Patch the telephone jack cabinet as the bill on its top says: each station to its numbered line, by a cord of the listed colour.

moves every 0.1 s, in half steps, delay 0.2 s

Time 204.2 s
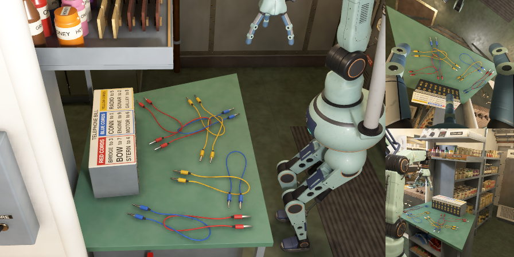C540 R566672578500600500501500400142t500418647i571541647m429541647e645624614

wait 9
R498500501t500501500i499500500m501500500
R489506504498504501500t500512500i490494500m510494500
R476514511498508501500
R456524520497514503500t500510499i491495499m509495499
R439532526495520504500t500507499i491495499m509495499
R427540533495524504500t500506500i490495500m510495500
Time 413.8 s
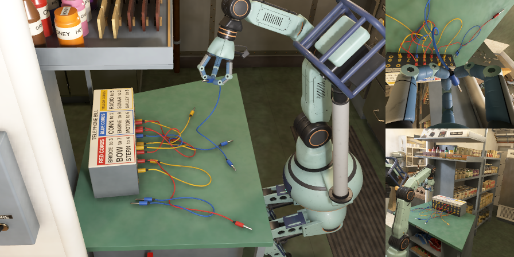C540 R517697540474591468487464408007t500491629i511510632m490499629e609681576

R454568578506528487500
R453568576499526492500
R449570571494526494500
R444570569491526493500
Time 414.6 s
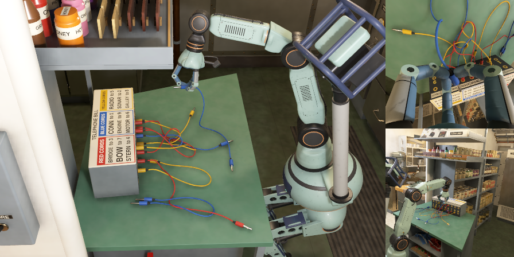C540 R495727573483595475448470420007t500491629i511510632m490499629e592686576

R431568550482516496500
R438572541482514498500
R451576530487512498500
R467580516494508500500
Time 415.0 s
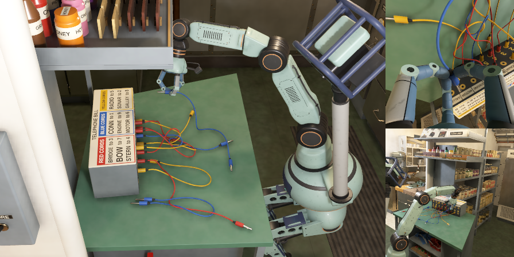C540 R480742583483592464436462433007t500491629i511510632m490499629e576694582

R478584504
R480576499
R475566496
R469546496
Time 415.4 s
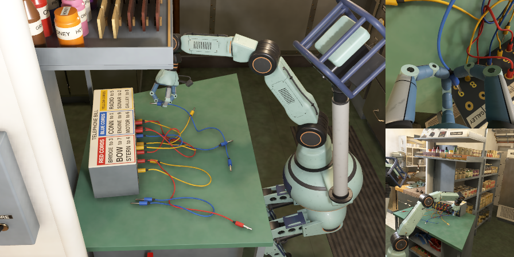C540 R473760586482590460433460438007t500491629i511510632m490499629e568699586

R464528496
R471514496
R480508497
R491502499
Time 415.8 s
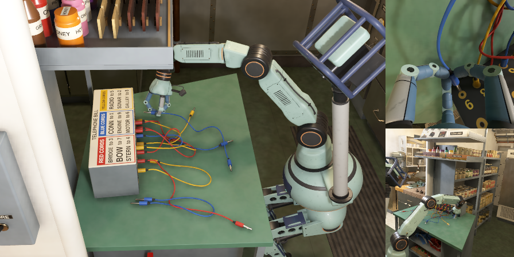C540 R466769585482590461433460438007t500491629i511510632m490499629e562705587

hold
R500498500
hold
R500500500498500501500
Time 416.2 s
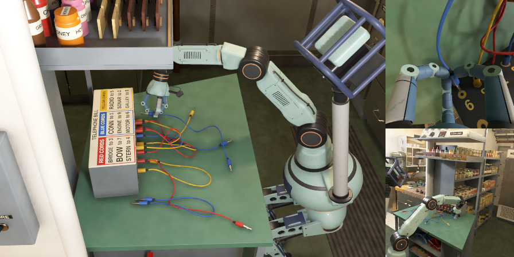C540 R464769585482590461433460438007t500491629i511510632m490499629e559707587

R497502499499500503500
R489508498496504512500
R479512495492508524500
R480510497494508519500
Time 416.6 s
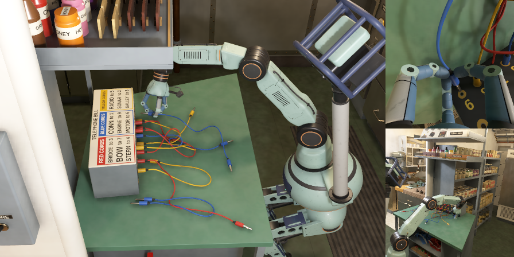C540 R463770585480589460434458438007t500491629i511510632m490499629e559707587

R483504500
R485500499
R487496498
R489496498
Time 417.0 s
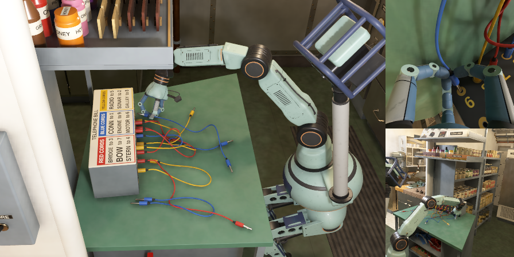C540 R459771584470585458436449443007t500491629i511510632m490499629e561705587

R489498498
R491498499499500503500
hold
hold
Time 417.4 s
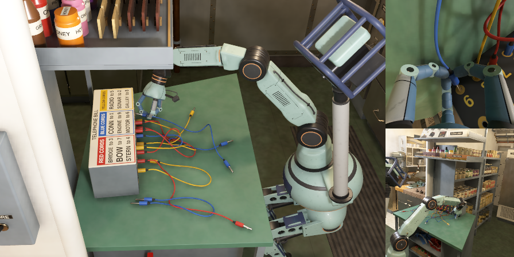C540 R457771584470585458436449443007t500490630i512509632m490498629e559707587

hold
R500498500
R506500500499502503500
R511502500
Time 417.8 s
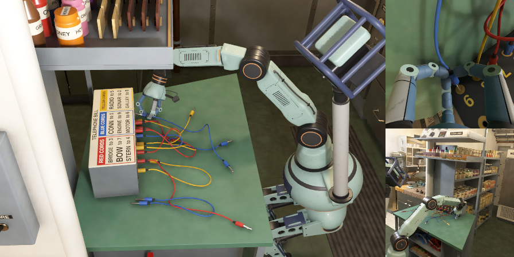C540 R457771584469585457436448443007t500490630i512509632m490498629e560707588

R515504501500502500500t500508496i485488488m514500492
R513502502500502500500t500506497i488489491m511501494
R509502501
R504502501i487489491
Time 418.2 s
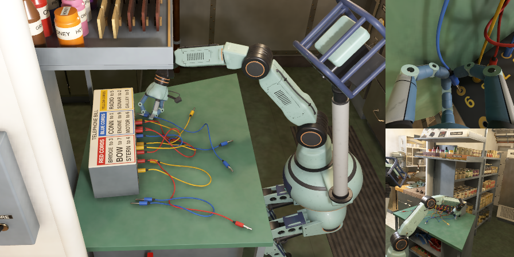C540 R459771584467584457436447444007t500491630i511510632m490498629e562704587

Ri487489490
hold
hold
hold
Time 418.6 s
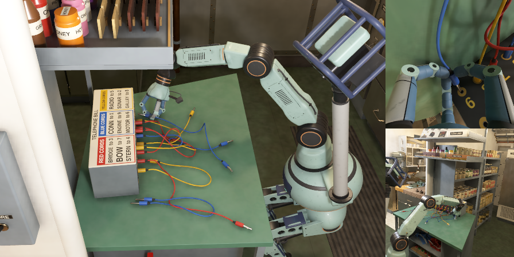C540 R460771584467584457436447444007t500491630i512510633m490498630e563703587

R498502501499502504500
R496504499500502506500
R497506497500502506500
R495506498498504507500
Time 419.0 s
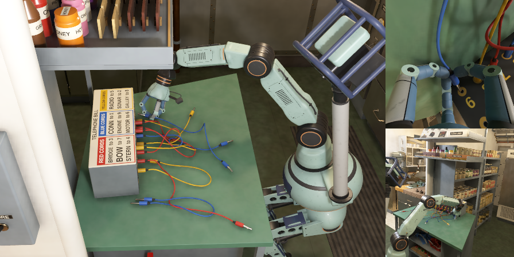C540 R460772584465584457437446445007t500491630i512510633m490498630e564703587

R497502499
hold
Rt500507496i486488489m512500493
Rt500508495i484487487m514499491
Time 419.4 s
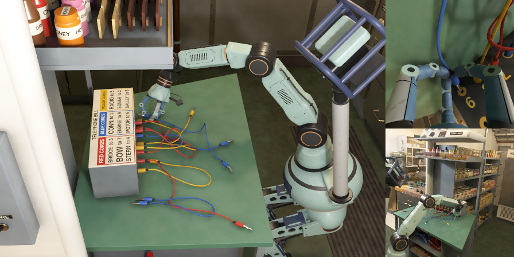C540 R459772584462582458438443446007t500491630i512510633m490498630e565702586

Rt500510494i482486485m516498489
R493504498
R489504498499498498500
R486504497m517497489
R486502497
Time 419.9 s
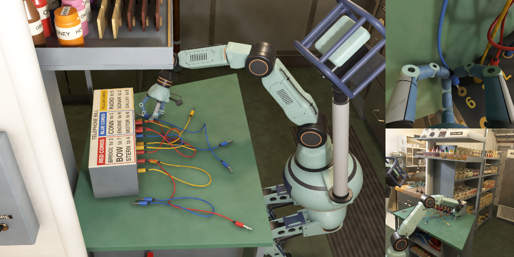C540 R459772583462582458438443446006t500492630i511511633m490498630e564702586

R487500498
R489500498
R493500498
hold
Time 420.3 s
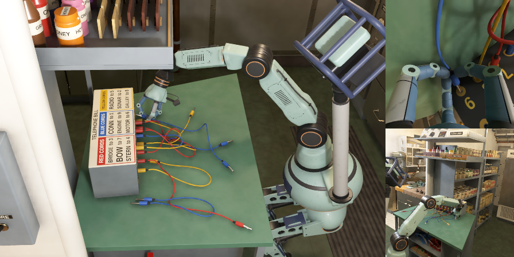C540 R456772583463582457438444446006t500492630i511510633m491498630e562704587

Rt500510493i481486484
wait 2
R500502500
R506504500
R511506500
R513508502499502498500t500510493
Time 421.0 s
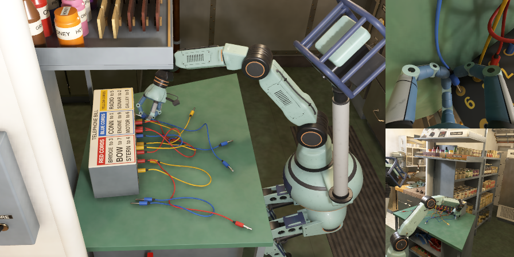C540 R456772583463582457438444446006t500491631i511510633m491498630e562704587

R513508502
R511508500t500510493m517497488
R506508500
Ri481484484
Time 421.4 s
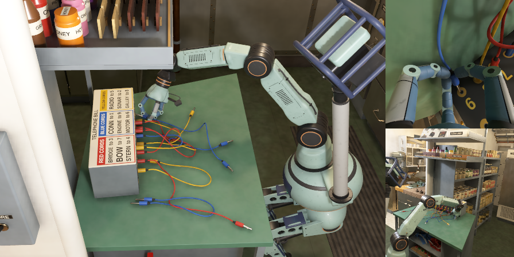C540 R458773583463582458437444446006t500493630i511512633m491499630e564703586

hold
hold
R500504500500496500500i481483483
R501502502500494500500
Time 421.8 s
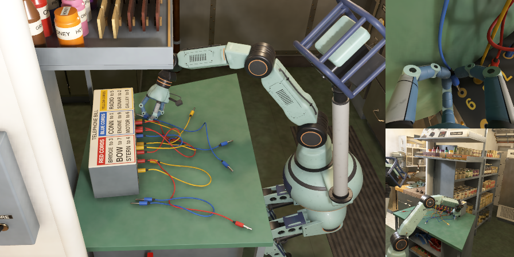C540 R459773583463583458437444446005t500493631i510512634m491499630e564702586

R499502503500492500500
R499502503498492501500
hold
hold
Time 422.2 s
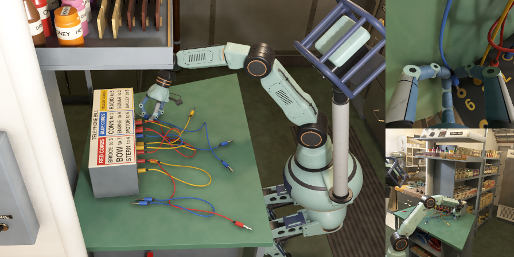C540 R459773583465583457439445443006t500493631i510512634m491499630e563703587

hold
R507498502
R516492503502500499500
R529486511509504495500t500509494i483484486m516498490
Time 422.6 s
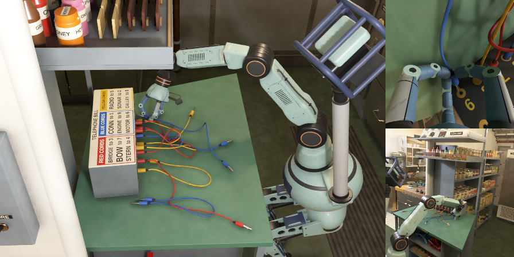C540 R459773583465583455440444443006t500493631i510512634m491498630e563704587

R538482522516506490500t500507495i486486488m513499492
R544488533528512483500i486486488
R543494542536518476500i485485487m514499492
R539500543539520473500t500509494i483484485m516498490
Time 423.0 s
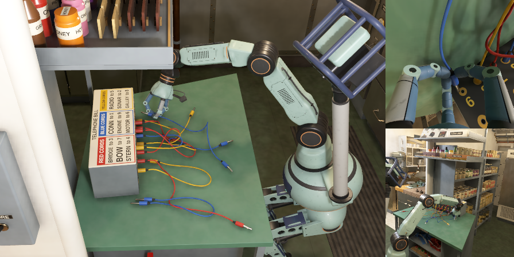C540 R465770586467586462437450441006t500492631i510512634m491498631e567700586

R534506541537520474500t500510492i482484483m517497488
R524512530527516480500t500511492i481483482m518497487
R515518518516510486500
R507522508508506493500t500510493i483484485m516498489
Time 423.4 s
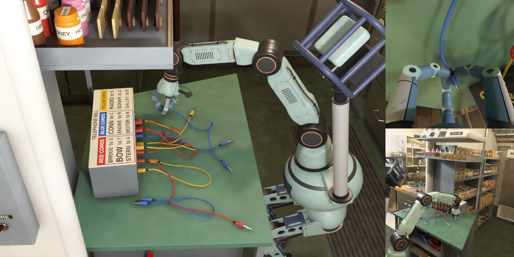C540 R474770596480598491422479441006t500492631i510512634m491498631e570697582

R503520501t500507495i486486488m514500492
R500512500
R500508500
hold
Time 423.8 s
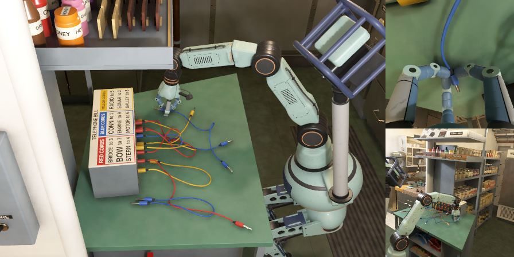C540 R476775599486599499418488445006t500492631i510512634m491498631e569698582

Rt500508494i485486487m514499491
Rt500509494i484485486m515499490
Rt500509493i484485485m516498489
Rt500510493i482486484m516497489
Rt500504496i488489489m510500493
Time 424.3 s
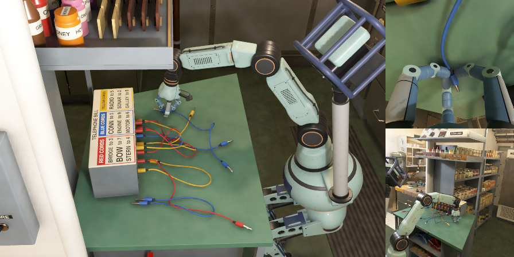C540 R476775599486599499418488444006t500492631i510512634m491498631e569698582

Rt500494500i499496495m499506499
Rt500486503i507501499m491511502
Rt500487503i509501499m490513503
Rt500489502i509501499m490512502
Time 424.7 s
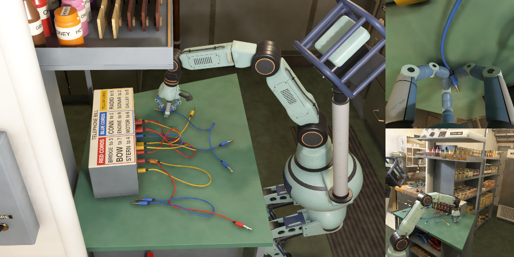C540 R476776599486599499418488444009t500489631i511512633m489499630e569698582

Rt500492501i505499500m495507501
Rt500494501i502499500m499502500
Rt500495501m501499500
Ri499499500
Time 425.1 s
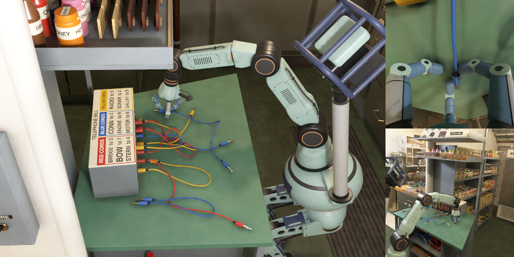C540 R476775599486599499418488444031t500478632i520512632m479512633e569698582

Rt500497502m501499500
Rt500498502i499500500
Rt500499503
R500496500
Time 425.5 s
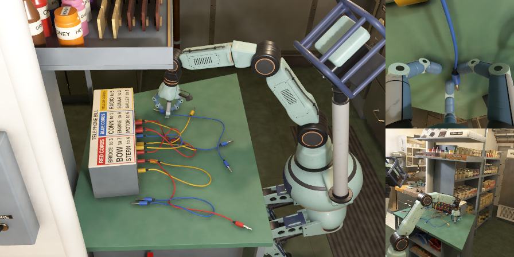C540 R476775599486599499418488444030t500476632i519511632m480511632e569698582

R498488501t500499503
R498474501t500500501
R500462500t500502499
R500456500t500503498
